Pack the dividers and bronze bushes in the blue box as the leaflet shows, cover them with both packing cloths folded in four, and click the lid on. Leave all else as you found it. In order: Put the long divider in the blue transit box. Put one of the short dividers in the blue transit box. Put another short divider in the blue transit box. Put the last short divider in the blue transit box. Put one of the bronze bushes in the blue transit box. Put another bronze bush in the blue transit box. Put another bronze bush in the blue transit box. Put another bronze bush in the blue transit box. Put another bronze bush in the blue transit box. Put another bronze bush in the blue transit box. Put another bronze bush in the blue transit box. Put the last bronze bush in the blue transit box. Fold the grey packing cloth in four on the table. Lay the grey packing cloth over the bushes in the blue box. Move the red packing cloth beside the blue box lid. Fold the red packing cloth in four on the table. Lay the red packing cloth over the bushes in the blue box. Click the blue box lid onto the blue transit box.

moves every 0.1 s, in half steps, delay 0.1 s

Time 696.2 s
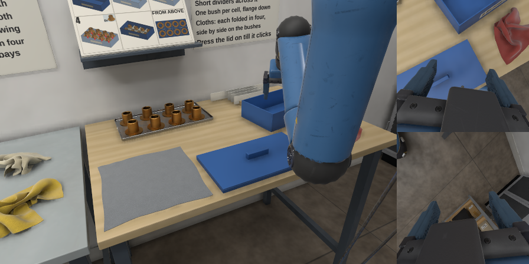C527 R705583431507596529510471595094e661563355 L559573444512586549597500476094e546564348

B517498523
B521498529
R498502504 B525498535
B529498540
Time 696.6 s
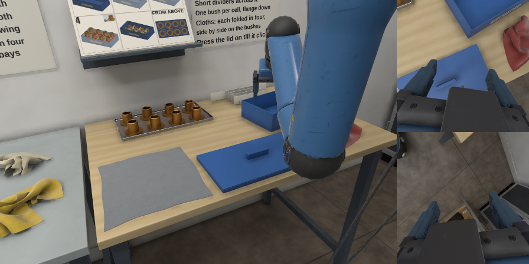C527 R696583449505596529501471596094e659563369 L549574450508587549599500484094e545564353

B532498545
B534497548
B536497551
B538497552
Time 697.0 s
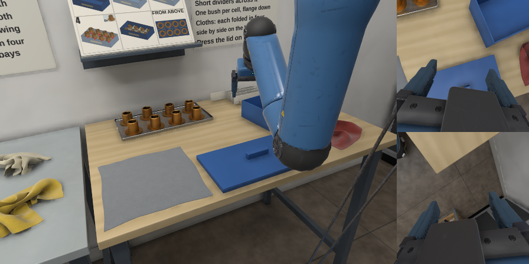C527 R677583477500596529487471595094e652563393 L531574456500587550600500499094e542564359

B539498553
B539497554
B537497553
B536497551
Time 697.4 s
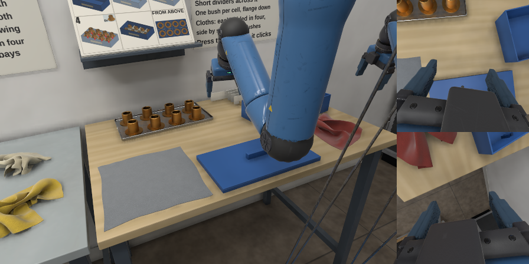C527 R650583505496596529472471592094e640563418 L510574461492587549599500515094e537564366

B535498548
B532498544
B528498540
B525497536
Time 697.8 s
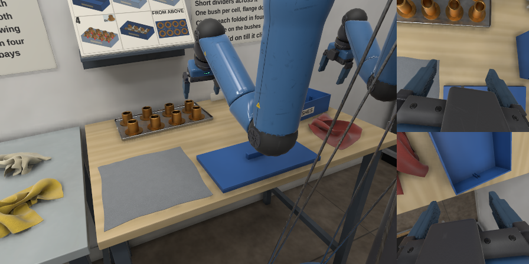C527 R625584524492596528459471587094e627563437 L492574461485587548596500529094e532564372

B521498530
B517498524
B512499517
B508499510
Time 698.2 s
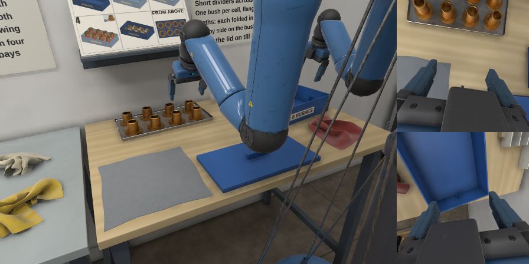C527 R610583534490596527453471583094e619563446 L483574460482587546593500536094e529564374

hold
hold
hold
hold
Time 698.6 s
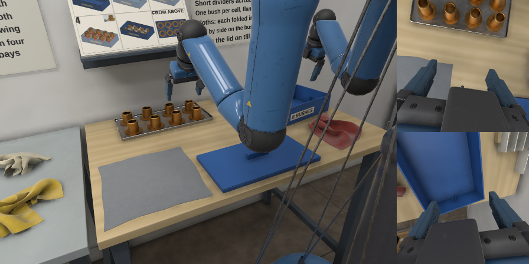C527 R609583534489596527452471583094e618563447 L482574460481587546593500537094e528564374

hold
hold
R484500512496502498491 L497494503501500501500
R467500524492504497472 L498484504504500502500
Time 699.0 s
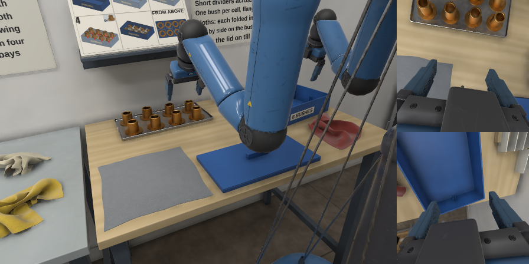C527 R607583535490596526453472584094e617563449 L482573460481586547593501537094e528564374

R451500538486506496500 L498474504507500502500
R438502547482508495460 L495468507508500503500
R430500554481508493467 L495468510510500505500
R430496554481508493462 L495468510511500504500
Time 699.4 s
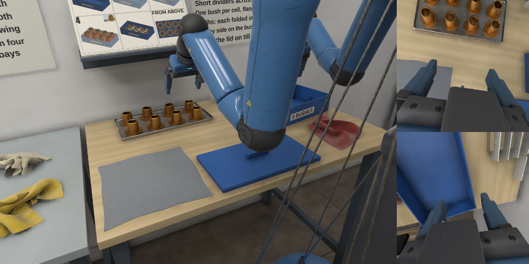C527 R594584545495599514456485589051e612558465 L481567462479583552593501537094e528564375

R432490553482508495500 L497466508510500502500
R436486551482506495487 L495464507508500503500
R437480553487504498500 L495466507510500505500
R440474556494502500500 L497468505510500505500
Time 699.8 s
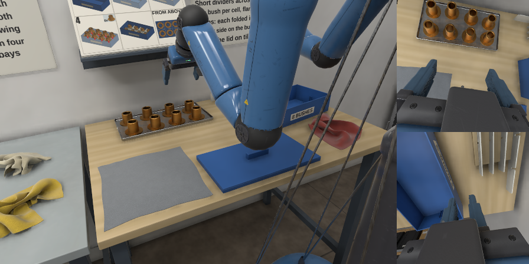C527 R580581557500600501461499592024e602547484 L480559463477578558593500537094e527564377

R441468557 L497466505508498503500
R443462559500500500500 L495466507510498502500
R445458559 L497466508511500504500
R447456561 L495466507510500505500
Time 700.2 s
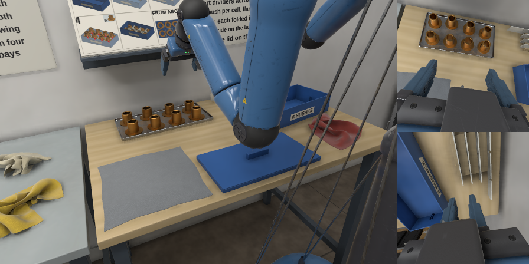C527 R567573570500600499461501592024e594533498 L479552465474573563593500538094e526564379

R447454561 L495466507510500505500
R450456558 L495468507508500503500
R459464547 L497472505507500502500
R470474532 L498480504505500503500
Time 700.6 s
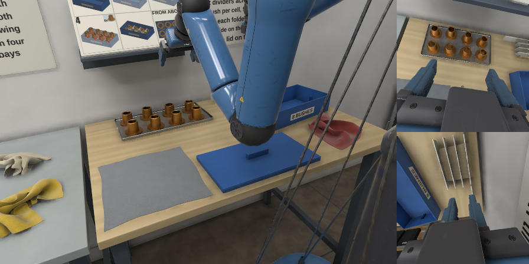C527 R556564583500600499461501592024e587511509 L478545467472568568593500538094e524563381

R485484516
L501496499
L501498499
hold
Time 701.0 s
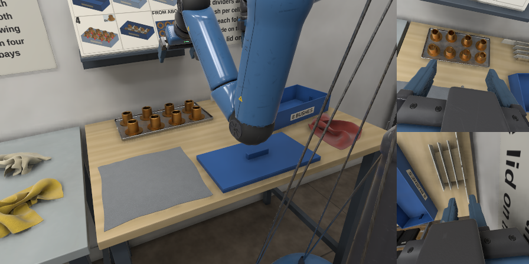C527 R554562585500600500461500592024e585506511 L478544467472567569593501538094e524563381

hold
R500506500 L500506500
R500516500e500518500 L500516500e500516500
R500528500e500532500 L501528499e497532503
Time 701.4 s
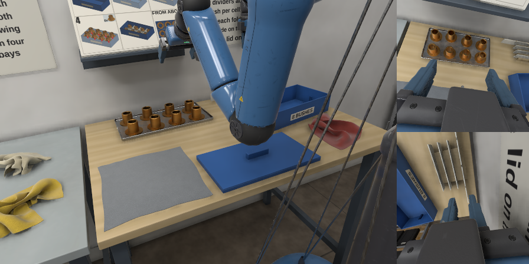C527 R554563585500600500461500592024e585506511 L478545467472567568593501538094e524563381

R500538500e500542500 L500536500e497540503
R500544500e500542500 L500544500e500542497
R500552500e500544500 L500552500e505544490
R500550500e500542500 L500550500e505542493
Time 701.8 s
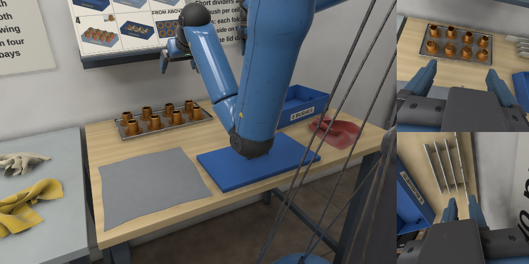C527 R554575585500600500461500592024e585517511 L478556467472567568593501538094e525574380

R500542500e500542500 L500542500e500540497
R500538500e500542500 L501540499e500540500
R500540500e500542500 L501540499e500542500
R500542500e500544500 L500540500e500542500
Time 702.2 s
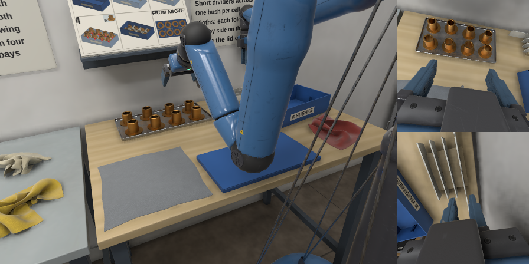C527 R554584585500600500461500592024e585526511 L478566467472567569593501538094e525584380

R500542500e500544500 L500542500e500542500
R500540500e500544500 L500542500e500542500
R501538499e500544500 L499540499e499542501
R501540499e500542500 L499540499e500540500
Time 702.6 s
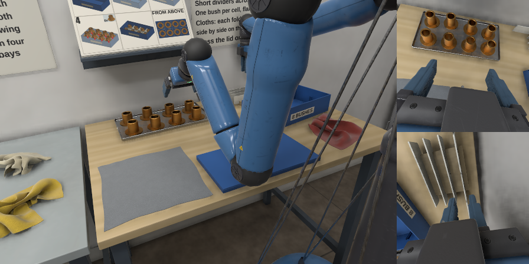C527 R554593585500600500461500592024e585536511 L478575467472567568593501538094e525593380

R500540500e500540500 L500540500e500540500
R500540500e500540500 L500540500e500540500
R500538500e500540500 L500538500e499540501
R500538500e500542500 L501538499e499540501
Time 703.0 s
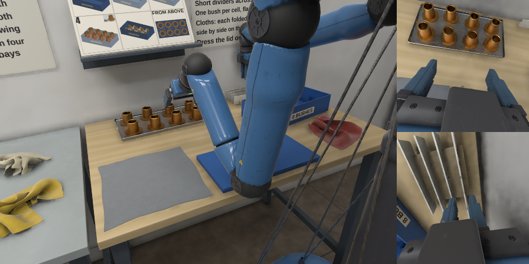C527 R554602585500600500461500592024e585542511 L478583467472567569593501538094e525600380

R500538500e500542500 L501536499e499540501
R500532500e500542500 L500530500e495538507
R500520500e500534500 L500522500e494532508
R500510500
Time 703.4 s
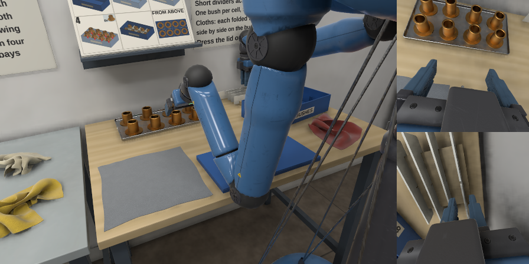C527 R554609585500600500461500592024e585551511 L478591467472567569593501538094e524609381

hold
hold
hold
hold
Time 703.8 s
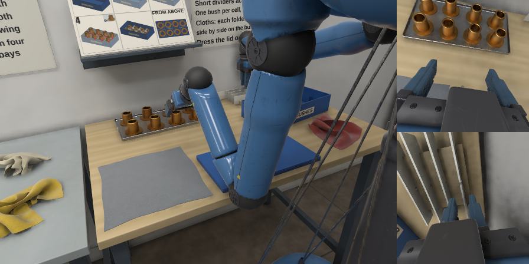C527 R554610585500600500461500592024e585553511 L478591467472567569593501538094e524611381

R500508500
R500514500
R500522503
R500528503
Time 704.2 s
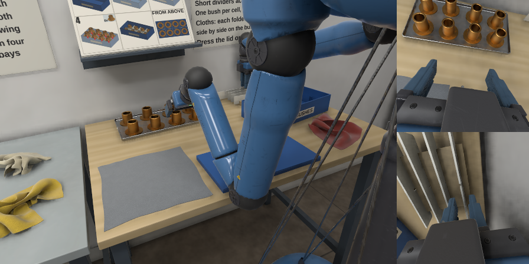C527 R554613585500600500461500592024e585552512 L478591467472567568593501538094e524611381

R500524503
R500518500
R500508500
hold
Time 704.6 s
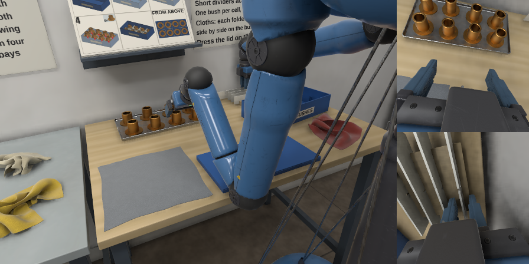C527 R554617585500600500461500592024e585551512 L478591467472567568593501538094e524611381

hold
hold
R500500500500502500476 L500500500
hold
hold
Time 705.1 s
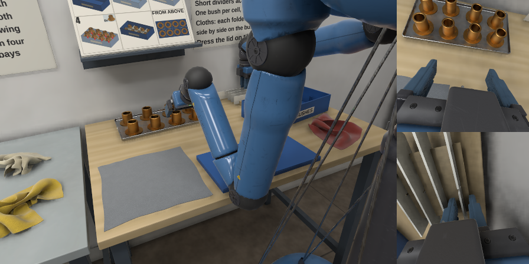C527 R554617585500600500462500592024e585550512 L478591467472567568593501538094e524611381

hold
hold
hold
hold
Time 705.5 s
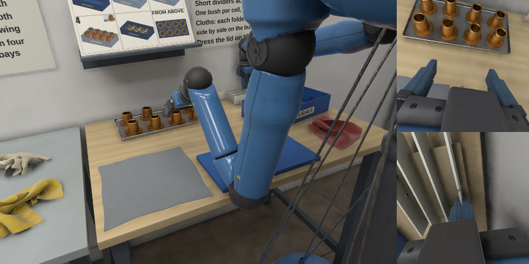C527 R554617585500600500461500592002e585550512 L478591467472567568593501538094e524611381

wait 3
R500496500 L500498500
R500490500e500500497 L500490500e500490500
R501480499e500486497 L500478500e500478500
R501468499e500470500 L501468499e500468497
